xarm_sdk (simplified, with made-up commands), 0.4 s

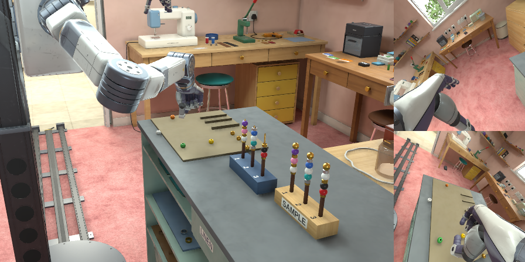R 415 -204 114, 0 0 -100, 56 83 0, 15, tips 17 26 106, 17 68 107, 6 44 74, -10 40 66, -21 39 59. L 500 375 385, 0 0 -100, -96 -29 0, 96, tips 15 12 123, 21 -106 124, 4 -106 125, -13 -107 122, -28 -104 102. Base. Camera -22 -1452 591, 33 87 -37, 93 -36 0
right.set_servo_cartesian([414.8, -204.5, 114.0, 180.0, 0.3, 145.6])
right.set_gripper_position(130)
right.move_thumb(17.4, 26.1, 106.4)
right.move_index(17.5, 67.6, 107.3)
right.move_middle(6.4, 43.8, 74.0)
right.move_ring(-9.8, 39.9, 66.1)
right.move_little(-21.5, 39.3, 59.3)
left.set_servo_cartesian([500.0, 374.5, 385.1, 179.9, 0.0, -73.3])
left.set_gripper_position(850)
left.move_thumb(15.0, 12.0, 123.1)
left.move_index(21.1, -105.7, 124.2)
left.move_middle(4.0, -106.2, 125.3)
left.move_ring(-12.6, -106.9, 121.5)
left.move_little(-28.2, -104.4, 102.2)
base.move(0.0, 0.0, 0.0)

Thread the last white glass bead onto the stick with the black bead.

right.set_servo_cartesian([386.5, -117.1, 79.4, 179.9, 0.2, 164.9])
right.set_gripper_position(131)
right.move_thumb(17.3, 25.3, 106.4)
right.move_index(17.4, 67.2, 107.1)
right.move_middle(6.4, 43.8, 74.1)
right.move_ring(-9.8, 40.0, 66.2)
right.move_little(-20.8, 39.3, 58.9)
left.set_servo_cartesian([500.1, 374.8, 384.9, 179.9, 0.0, -73.3])
base.move(0.0, 0.2, 0.0)
